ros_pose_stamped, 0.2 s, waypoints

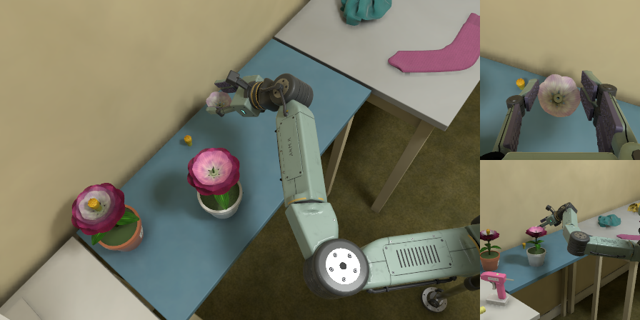R 916 105 145, 81 17 -56, 30 -94 16, 60. Base. Camera 411 483 942, 37 -31 -87, -73 -68 -8
pose: {position: {x: 0.9159, y: 0.1052, z: 0.1451}, orientation: {x: -0.867, y: -0.175, z: -0.467, w: 0.001}}
gripper: {position: 0.0599}
base: {forward: 0.0000, left: 0.0000, turn_left: 0.000}

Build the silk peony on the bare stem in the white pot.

pose: {position: {x: 0.8697, y: 0.1560, z: 0.2209}, orientation: {x: -0.856, y: -0.220, z: -0.466, w: 0.025}}
gripper: {position: 0.0598}
base: {forward: -0.0001, left: -0.0002, turn_left: 0.000}
